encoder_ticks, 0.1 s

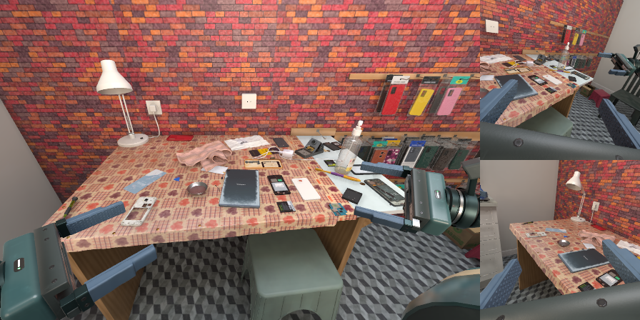R joints -21 30 62 123 117 -76 114, 328 -394 244, 77 63 -7, 61 -71 34, 110. L joints 11 22 -6 143 -107 63 -17, 362 47 263, 40 -91 -7, -91 -40 0, 110. Torso joints 295. Base. Head -21 30. Camera 114 -33 498, 81 -31 -50, -36 -93 0
1809,2389,2754,3451,3378,1182,3342,110,2176,2293,1974,3673,829,2769,1850,110,295,0,0,2048,1807,2387

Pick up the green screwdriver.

1809,2389,2754,3451,3378,1182,3342,110,2176,2293,1974,3673,829,2769,1850,110,295,0,0,2048,1807,2387
